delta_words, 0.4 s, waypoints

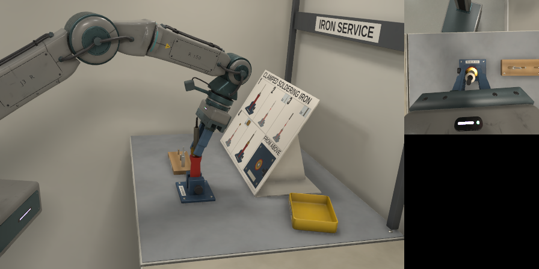R -2 376 951, -38 92 -10, -27 0 96, 26. Camera 504, 1 33 94, 100 -3 0

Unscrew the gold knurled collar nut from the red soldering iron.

R left 2 up 2 away 1 tipaway 1 ccw 55 close 25
